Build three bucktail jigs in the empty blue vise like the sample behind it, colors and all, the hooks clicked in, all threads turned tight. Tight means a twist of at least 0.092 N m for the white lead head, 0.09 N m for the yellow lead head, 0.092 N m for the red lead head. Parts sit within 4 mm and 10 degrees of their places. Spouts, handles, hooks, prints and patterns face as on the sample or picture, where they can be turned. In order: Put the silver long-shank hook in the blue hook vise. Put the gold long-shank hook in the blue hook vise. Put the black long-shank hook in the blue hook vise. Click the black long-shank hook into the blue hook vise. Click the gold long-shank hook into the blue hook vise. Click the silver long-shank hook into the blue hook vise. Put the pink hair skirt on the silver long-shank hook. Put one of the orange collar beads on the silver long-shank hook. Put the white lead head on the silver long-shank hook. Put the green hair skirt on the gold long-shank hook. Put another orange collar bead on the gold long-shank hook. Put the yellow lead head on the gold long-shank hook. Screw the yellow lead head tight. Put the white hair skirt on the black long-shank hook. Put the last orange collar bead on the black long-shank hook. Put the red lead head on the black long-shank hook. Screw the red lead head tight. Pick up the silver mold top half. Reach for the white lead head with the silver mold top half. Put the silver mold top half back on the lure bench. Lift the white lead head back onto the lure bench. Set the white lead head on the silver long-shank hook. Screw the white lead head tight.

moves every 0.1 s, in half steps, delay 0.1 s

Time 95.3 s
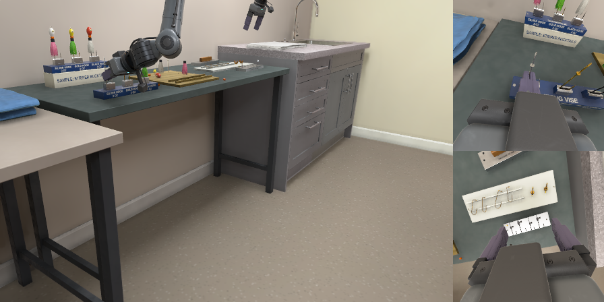C521 R535515776473594521561500579094e599387770 L398551560425542551557500582001e465455559

L498512502
L497516503498498500500
L497522503
L497522505
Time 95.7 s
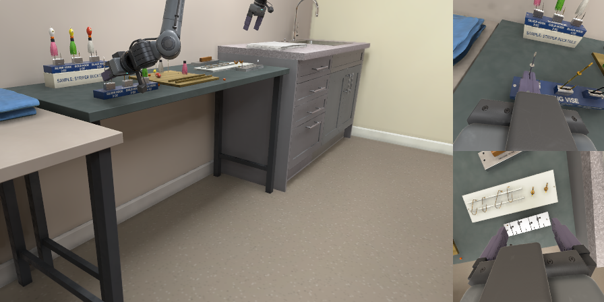C521 R535516775473594521561500579094e599387770 L398551560425541552557501582001e465456562

L497520505
L497516503e495508511
L499510504
L500504502
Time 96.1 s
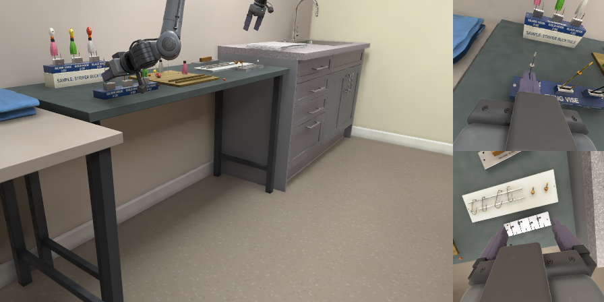C521 R535516775473594521561500579094e599387770 L398551560425541552557500582001e465457563

L500500502e498488481
L502500500e500488484
Le501494494
hold
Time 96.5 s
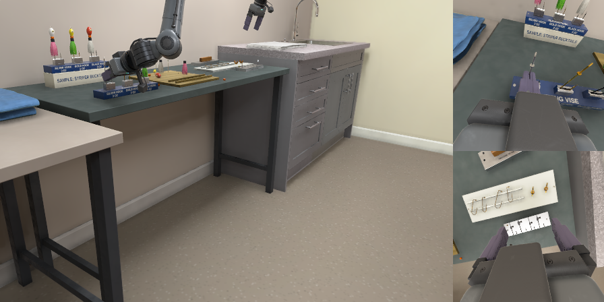C521 R535515776473594521561500579094e599387770 L398551560425542551556501583001e465455560

hold
hold
L502498500
L502496500
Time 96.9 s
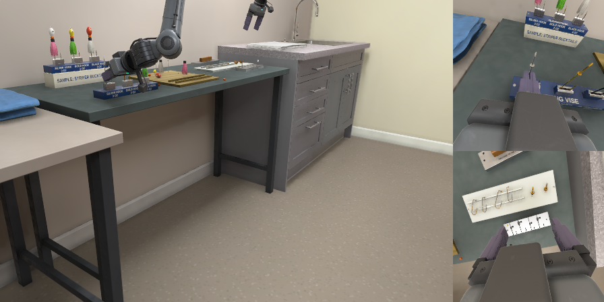C521 R535515776473594521561500579094e599387770 L398551560425543551556501583001e465455560

hold
hold
L502498500500502500500
L502500500500502500517
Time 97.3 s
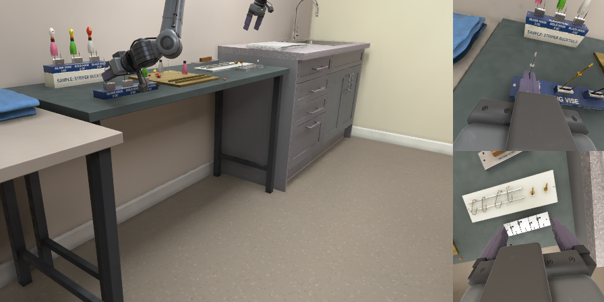C521 R535515776473594521561500579094e599387770 L398551560425543550556501583001e465455559

hold
hold
hold
hold
